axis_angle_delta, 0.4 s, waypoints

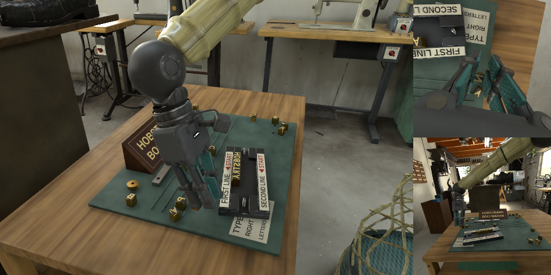R 687 352 87, -33 7 -94, 21 98 0, 17. Base. Camera 585 729 432, 22 -84 -50, -97 -25 0

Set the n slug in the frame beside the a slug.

position: -3.0 -4.6 1.2; rotation: 0.01 0.01 -1.00 41.5; gripper: 1.1
base: 0.0 0.0 0.0
